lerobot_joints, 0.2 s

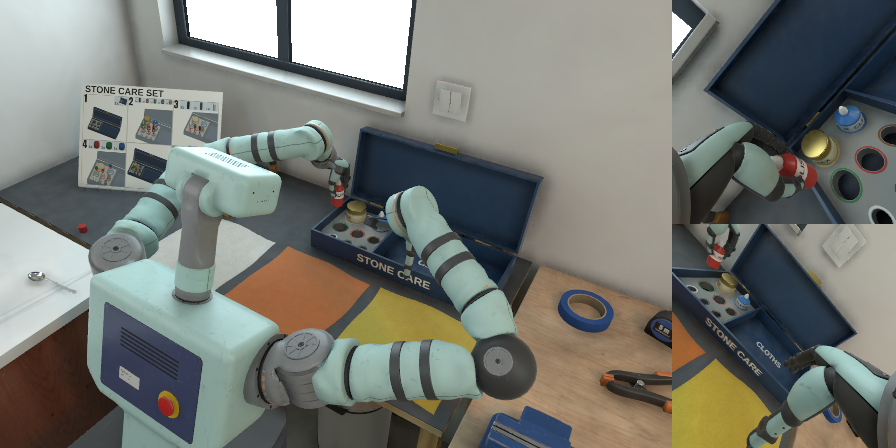R joints 113 100 -56 128 -118 104 -155, 460 -266 172, 0 0 -100, 100 0 0, 81, tips 13 -10 103, 18 89 104, 3 90 105. L joints 115 43 -66 80 101 -103 92, 658 48 127, 0 0 -100, -100 2 0, 23, tips 13 -19 104, 18 -55 105, 3 -54 105. Torso joints 119. Base. Camera -350 -564 849, 70 43 -57, 54 -84 3
{"right_j1.pos": 112.5, "right_j2.pos": 100.5, "right_j3.pos": -56.2, "right_j4.pos": 128.2, "right_j5.pos": -117.9, "right_j6.pos": 104.0, "right_j7.pos": -154.9, "right_grip.pos": 100, "right_thumb_x.pos": 12.6, "right_thumb_y.pos": -10.4, "right_thumb_z.pos": 103.3, "right_index_x.pos": 17.8, "right_index_y.pos": 89.0, "right_index_z.pos": 104.3, "right_middle_x.pos": 3.4, "right_middle_y.pos": 89.6, "right_middle_z.pos": 105.3, "left_j1.pos": 115.2, "left_j2.pos": 43.5, "left_j3.pos": -65.8, "left_j4.pos": 79.6, "left_j5.pos": 101.0, "left_j6.pos": -103.5, "left_j7.pos": 92.0, "left_grip.pos": 28, "left_thumb_x.pos": 12.7, "left_thumb_y.pos": -19.2, "left_thumb_z.pos": 104.4, "left_index_x.pos": 18.2, "left_index_y.pos": -55.0, "left_index_z.pos": 105.3, "left_middle_x.pos": 3.1, "left_middle_y.pos": -53.7, "left_middle_z.pos": 105.4, "t1.pos": 119.4, "forward.pos": 0.0, "left.pos": 0.0, "turn_left.pos": 0.0}

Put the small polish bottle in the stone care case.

{"right_j1.pos": 112.5, "right_j2.pos": 100.5, "right_j3.pos": -56.1, "right_j4.pos": 128.2, "right_j5.pos": -117.8, "right_j6.pos": 104.0, "right_j7.pos": -154.8, "right_grip.pos": 100, "right_thumb_x.pos": 12.6, "right_thumb_y.pos": -10.3, "right_thumb_z.pos": 103.3, "right_index_x.pos": 17.8, "right_index_y.pos": 89.0, "right_index_z.pos": 104.3, "right_middle_x.pos": 3.4, "right_middle_y.pos": 89.6, "right_middle_z.pos": 105.3, "left_j1.pos": 116.5, "left_j2.pos": 39.0, "left_j3.pos": -66.0, "left_j4.pos": 78.5, "left_j5.pos": 100.9, "left_j6.pos": -103.2, "left_j7.pos": 92.2, "left_grip.pos": 10, "left_thumb_x.pos": 14.8, "left_thumb_y.pos": -38.4, "left_thumb_z.pos": 99.0, "left_index_x.pos": 17.3, "left_index_y.pos": -42.4, "left_index_z.pos": 101.4, "left_middle_x.pos": 4.1, "left_middle_y.pos": -47.0, "left_middle_z.pos": 102.6, "t1.pos": 119.4, "forward.pos": 0.0, "left.pos": 0.0, "turn_left.pos": 0.0}
